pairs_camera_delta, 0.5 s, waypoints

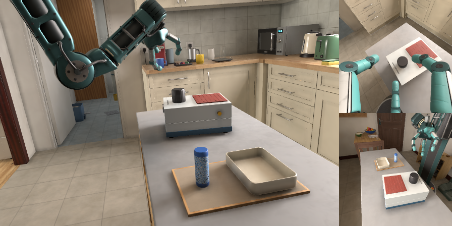R -20 -214 906, 31 46 84, 59 59 -54, 85, tips 0 -51 152, 44 25 152, -44 25 152. Base. Camera 1178, -8 -95 -29

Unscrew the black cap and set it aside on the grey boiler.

position x=+2 y=+17 z=+5 grip=+1 thumb thumb_x=+0 thumb_y=+0 thumb_z=+0 index index_x=+0 index_y=+0 index_z=-1 middle middle_x=+0 middle_y=+0 middle_z=-1 | base forward=+0 left=+0 turn_left=+0.0
